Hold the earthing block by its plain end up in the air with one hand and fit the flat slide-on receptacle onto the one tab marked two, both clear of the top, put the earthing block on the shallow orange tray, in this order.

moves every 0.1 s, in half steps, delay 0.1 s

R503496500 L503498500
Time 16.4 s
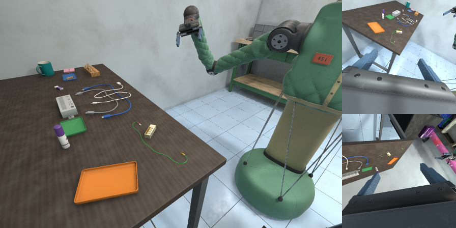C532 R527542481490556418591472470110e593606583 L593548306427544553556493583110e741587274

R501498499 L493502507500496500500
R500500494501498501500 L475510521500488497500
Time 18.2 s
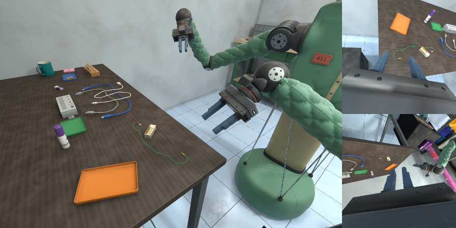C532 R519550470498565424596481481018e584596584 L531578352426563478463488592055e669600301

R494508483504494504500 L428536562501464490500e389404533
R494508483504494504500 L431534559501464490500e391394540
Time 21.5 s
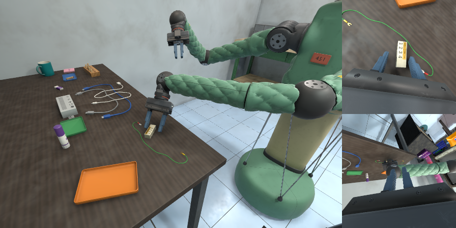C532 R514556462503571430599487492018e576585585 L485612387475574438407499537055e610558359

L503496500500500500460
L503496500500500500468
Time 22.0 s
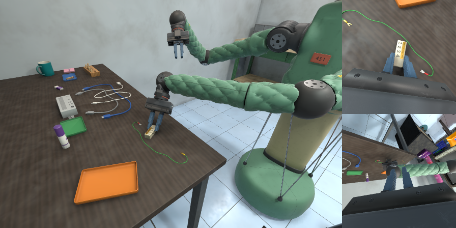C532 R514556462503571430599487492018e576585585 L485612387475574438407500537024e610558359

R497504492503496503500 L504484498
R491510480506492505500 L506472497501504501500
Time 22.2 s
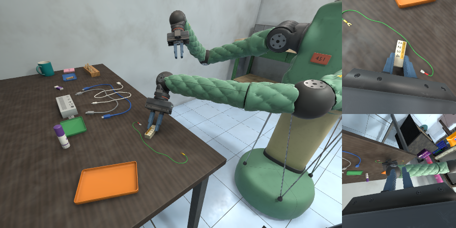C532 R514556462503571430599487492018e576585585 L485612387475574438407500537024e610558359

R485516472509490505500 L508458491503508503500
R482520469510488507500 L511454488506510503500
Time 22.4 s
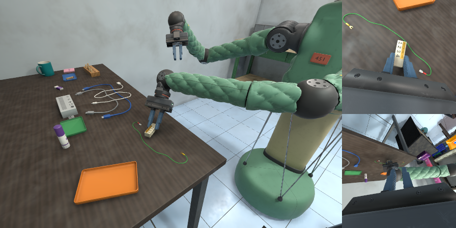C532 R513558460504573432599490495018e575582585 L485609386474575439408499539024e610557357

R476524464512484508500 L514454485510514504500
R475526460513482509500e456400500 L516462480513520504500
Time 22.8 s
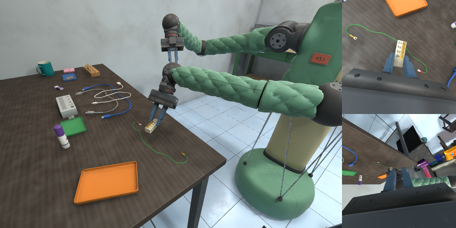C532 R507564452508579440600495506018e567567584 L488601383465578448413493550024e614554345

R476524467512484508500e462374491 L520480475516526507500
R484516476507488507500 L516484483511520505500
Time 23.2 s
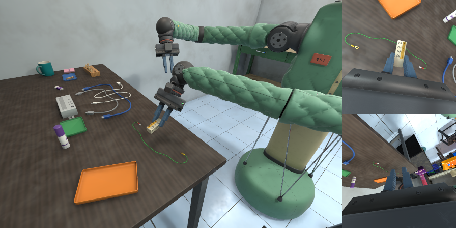C532 R502570445510584447599498517018e559544583 L491598378454580463423485562024e622555330

R485516478509490505500 L518486481513520504500
R482516472509488508500 L521486478514522505500
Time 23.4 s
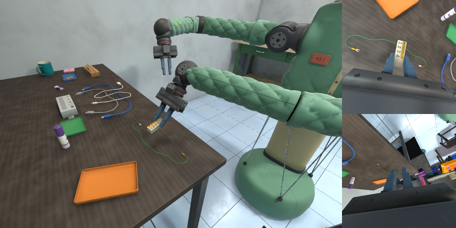C532 R500572443511586450598499520018e557527581 L492597377451581469428481566024e625556325

R481520468510486507500 L522484474514524505500
R475526463512484508500 L522482474516528507500
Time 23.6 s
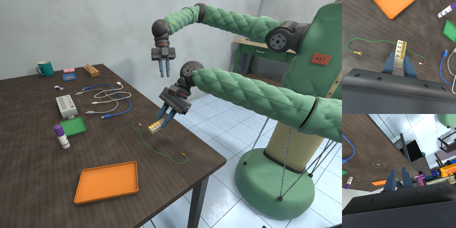C532 R497575439511588455597501526018e553504572 L495595374446582480435475572024e632558317

R472530460514482508500 L523478472517532508500
R472530460514482508500 L526478472520532508500
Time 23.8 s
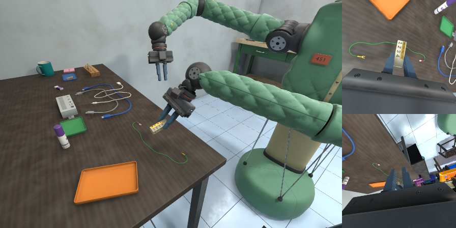C532 R494578435511590458595502531018e551499567 L496594371443581488442470576024e634559313

R470528458513480509500 L529476472520532508500
R470528458513480509500 L530476471520532508500
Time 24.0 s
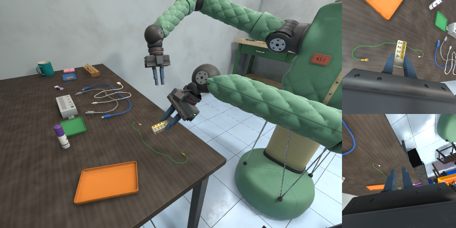C532 R491581431512593464593503537018e547492558 L499592369440580501452463580024e640561307

R470526458513482509500 L529474472519532509500
R472528460513482509500 L529478472519532506500
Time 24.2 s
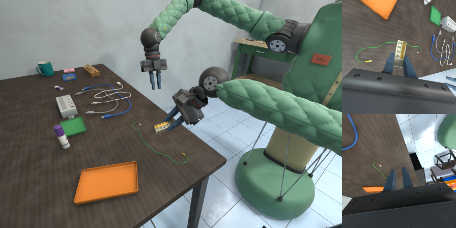C532 R487585426511595470590504544018e543487548 L502589365439578513463457582024e646564302

R470528458514482508500 L530476471519532506500
R469528460514482508500 L530476471520532508500
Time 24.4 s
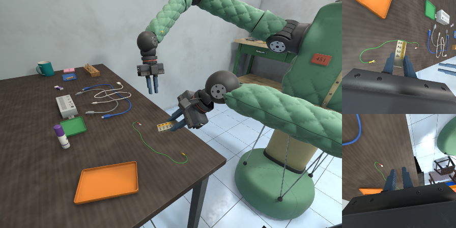C532 R484588422510596475586504551018e540484539 L505587362439575525474451583024e651567298

R469528460514482511500 L530476471520532508500
R469528460514482511500 L532476472520532508500
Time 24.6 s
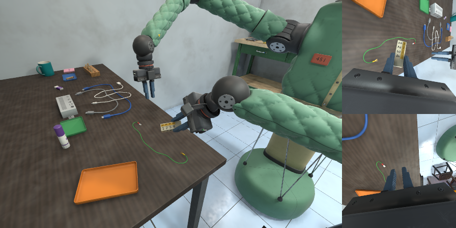C532 R480592417509598481582503557018e537482528 L508585359441571538485444581024e656569295

R469526457513482509500 L533474471519532509500
R470526458513482509500 L533474471517532508500
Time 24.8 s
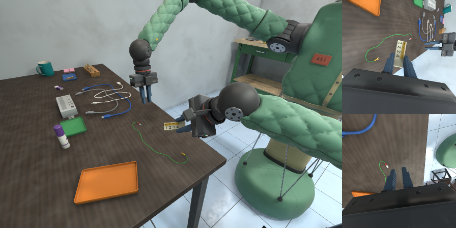C532 R477595413507599487578503562018e534481519 L511583356444566549496438578024e660573294

R470526461513482509500 L533474471519532506500
R472522466512484508500 L533474471519532506500
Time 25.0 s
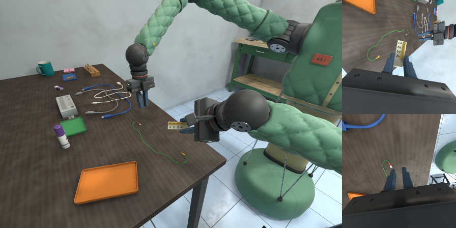C532 R473598408504600492574502568018e532482510 L514580353449562560507433574024e662576293

R476518470510486507500 L532478472519530506500
R482514475509488505500 L526480478514524505500
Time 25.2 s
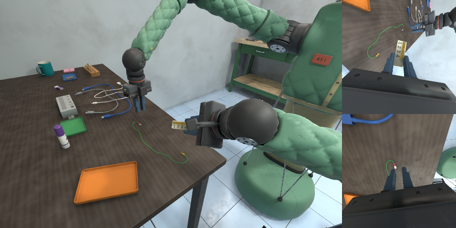C532 R470601405502600496570501572018e531482502 L517578350454556569516429568024e664579293

R488510483507492504500 L519484485510516504500
R496502493
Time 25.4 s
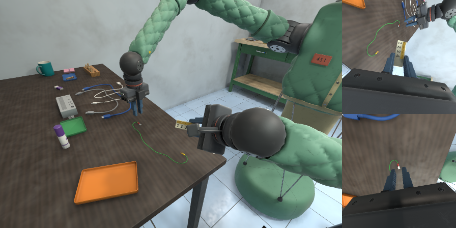C532 R468603402501600499567500574018e530483496 L519577347459552575523426563024e664580294

hold
hold
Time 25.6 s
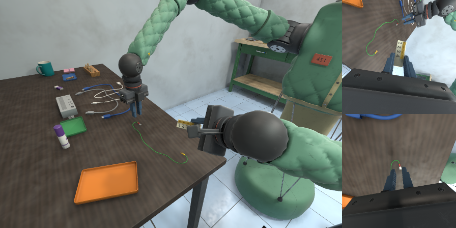C532 R467604402501600500566499575018e530484494 L520576347460550577524425562024e664581294

hold
hold
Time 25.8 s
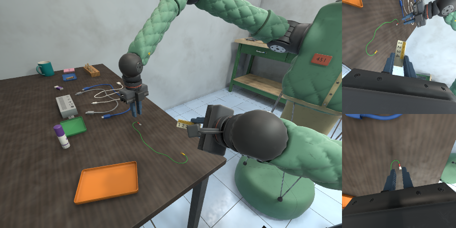C532 R468603402500600500566500575018e530483494 L520576347460551577524425562024e664581294

R503494500
hold
L503496500
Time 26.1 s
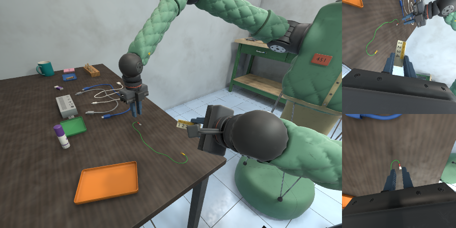C532 R468603402500600500566500575018e530483494 L520576347460551577524425562024e664581294

hold
hold
R503518503
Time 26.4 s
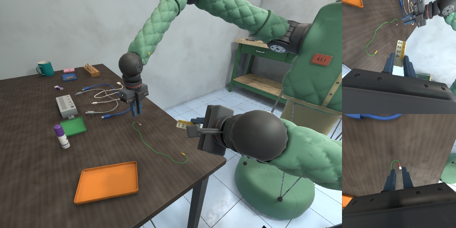C532 R468603402500600500566500575018e530483494 L520576347460551577524425562024e664581294

R503540506500500503500
R503548506
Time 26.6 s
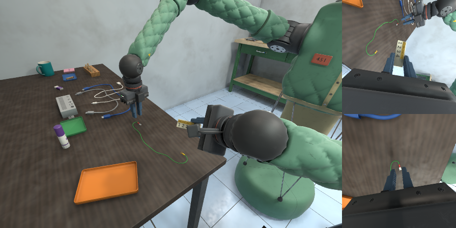C532 R468606402500600500566500575018e529484494 L520576347460551576524425562024e664581294

R501540501
R501528501
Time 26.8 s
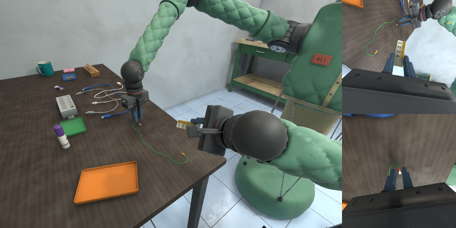C532 R467613402500600500566500575018e528487492 L520576347460551576524425562024e664581294

R503516500
R504506501
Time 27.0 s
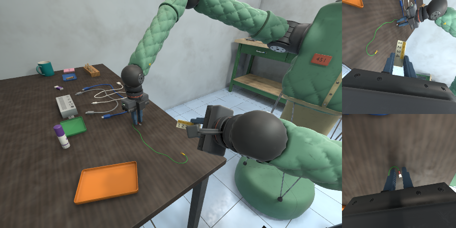C532 R467615403499600500566500575018e528488492 L520576347460551577524425562024e664581294

hold
R504498501500502500483
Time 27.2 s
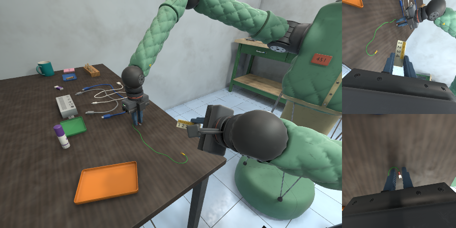C532 R467615403499600500566500575017e528488491 L520576347460551576524425562024e664581294

hold
R503498500
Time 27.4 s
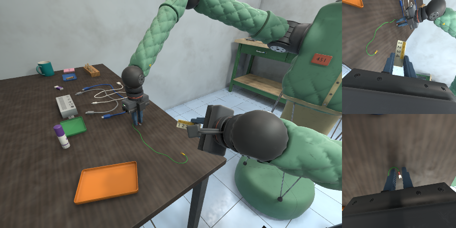C532 R468615403500600500567500574010e528488491 L520576347460551576524425562024e664581294

hold
hold
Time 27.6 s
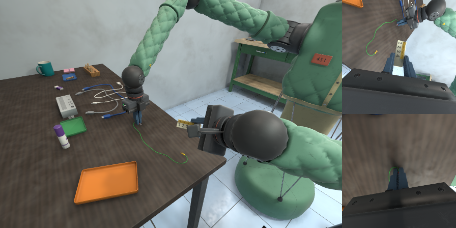C532 R468615403500600500567500574003e528488491 L520576347460551576524425562024e664581294

hold
R503482497499498501500
R504464496500496503500
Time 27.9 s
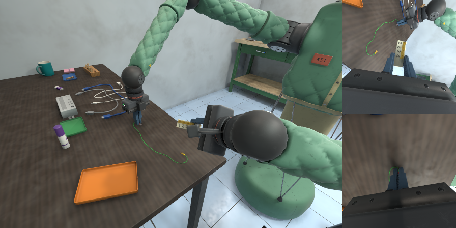C532 R468615403500600500567500574003e528489491 L520576347460551576524425562024e664581294

R510444493499492504500e501492499
R514430488499488507500e504486501
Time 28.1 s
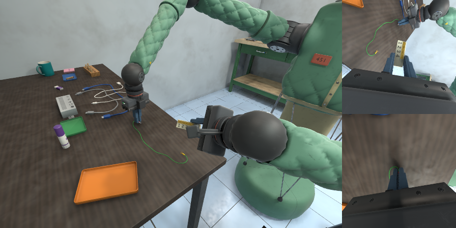C532 R468611402499600500565501576003e528487492 L520576347460551577524425562024e664581294

R518428481497482509500
R522436477498476511500
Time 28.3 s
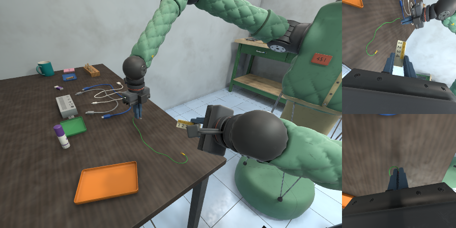C532 R470602400495600498559504580003e530482495 L520576347460551576524425562024e664581294

R525444471498472514500
R529446467498468514500
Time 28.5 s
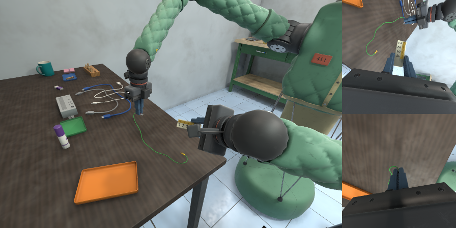C532 R471598398492600497553507584003e531480496 L520576347460551576524425562024e664581294

R531446464498466514500
R531448464496464516500
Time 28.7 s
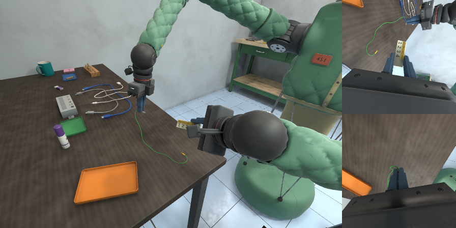C532 R475592393486599494539511591003e534474496 L520576347460551577524425562024e664581294

R533448462495464517500
R533452462496464516500
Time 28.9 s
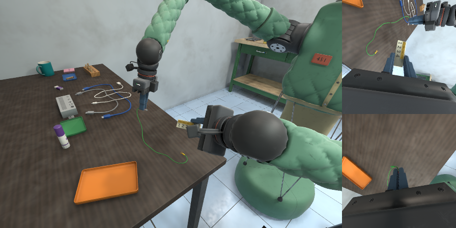C532 R477588390482598491529514595003e535473497 L520576347460551577524425562024e664581294

R533454462496464516500
R534456461495464517500
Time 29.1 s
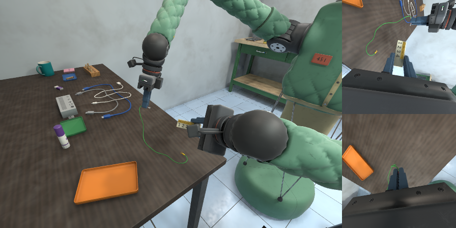C532 R480583386478597488516516597003e536470498 L520576347460551576524425562024e664581294

R534458461495464517500
R533462462496464516500
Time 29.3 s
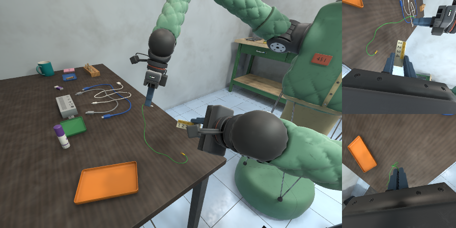C532 R484579382474595482502519598003e537467498 L520576347460551577524425562024e664581294

R533464462496464516500
R534466461495464517500e494508492
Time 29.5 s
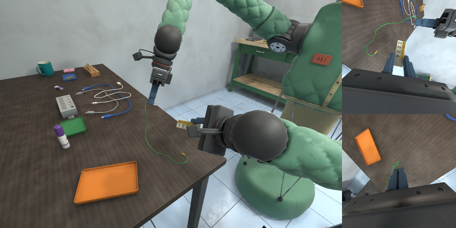C532 R487575378471593478488519597003e539465498 L520576347460551577524425562024e664581294

R534470461495464517500e482530502
R536474462496464516500e479538505
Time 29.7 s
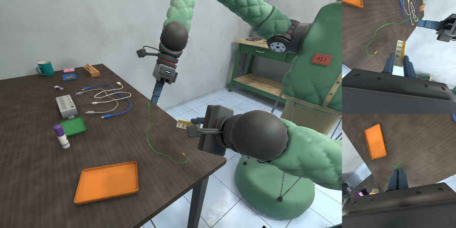C532 R490572374468591472473520594003e539464499 L520576347460551577524425562024e664581294

R534476464496464516500e486526495
R537476461495464517500e491514486
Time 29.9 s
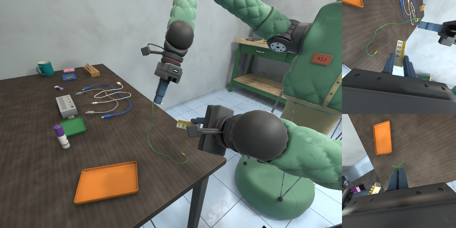C532 R494569369467588465457519588003e537468502 L520576347460551576524425562024e664581295

R537476461495464517500
R537480461496464516500
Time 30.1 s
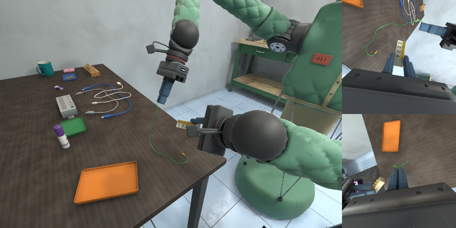C532 R497568366467586461448518583003e537468502 L520576347460551576524425562024e664581295

R537480461496464516500
R536482462495466517500
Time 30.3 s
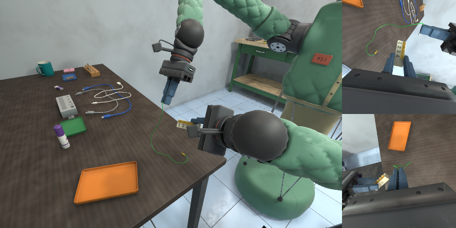C532 R501566361468584456436515575003e538467501 L520576347460551576524425562024e664581294

R536482462495464517500
R537482461496464516500
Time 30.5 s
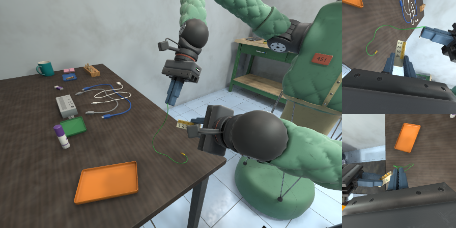C532 R504564357468581450426512566003e538467500 L520576347460551577524425562024e664581295

R538480462496464516500
R537480463496466516500e489516479
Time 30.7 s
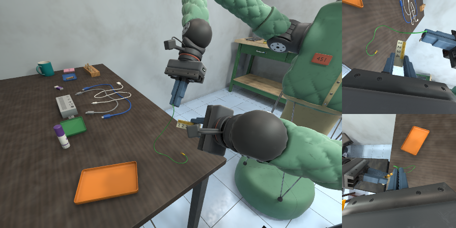C532 R508563353471578445417508556003e538467499 L520576347460551576524425562024e664581295

R532482469496472513500
R523486478496478510500
